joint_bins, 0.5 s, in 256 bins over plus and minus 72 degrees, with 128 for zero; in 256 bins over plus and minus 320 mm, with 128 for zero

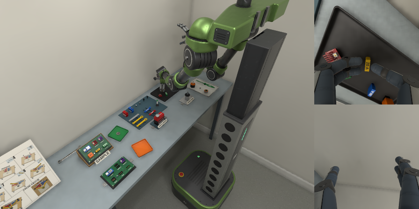R joints 10 15 136 0 -112 0, 614 -314 463, 96 -17 -21, 20 -4 98, 126, tips 0 -75 146, 12 74 147, -12 74 147. L joints -29 32 46 25 -46 138, 605 -102 21, -1 2 -100, 53 -85 -3, 18, tips 0 18 129, 12 -17 130, -12 -17 130. Torso joints 752. Base. Camera -357 946 1077, 53 -54 -65, -72 -70 -1

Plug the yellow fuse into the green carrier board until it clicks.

128 128 128 128 128 128 255 128 128 128 128 128 128 128 128 128 128 128 128 128 128 128 5 128 124 128 128 132 128 128 132 128 128 128 128 128
